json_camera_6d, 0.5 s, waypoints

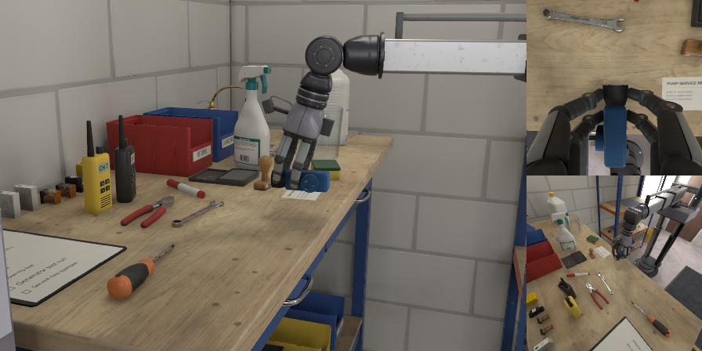R 50 3 1138, -26 92 31, 28 -23 93, 28, tips 18 -20 146, 18 25 146, -18 21 146, -18 -20 146. Camera 1256, 1 -97 -24
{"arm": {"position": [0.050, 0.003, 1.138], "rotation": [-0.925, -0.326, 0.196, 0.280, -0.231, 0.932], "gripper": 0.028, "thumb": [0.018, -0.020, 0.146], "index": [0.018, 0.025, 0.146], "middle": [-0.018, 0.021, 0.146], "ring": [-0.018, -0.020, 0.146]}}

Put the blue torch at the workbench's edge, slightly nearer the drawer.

{"arm": {"position": [0.010, 0.019, 1.078], "rotation": [-0.924, -0.327, 0.196, 0.280, -0.231, 0.932], "gripper": 0.014, "thumb": [0.018, 0.008, 0.133], "index": [0.018, -0.015, 0.126], "middle": [-0.018, -0.017, 0.125], "ring": [-0.018, 0.018, 0.125]}}
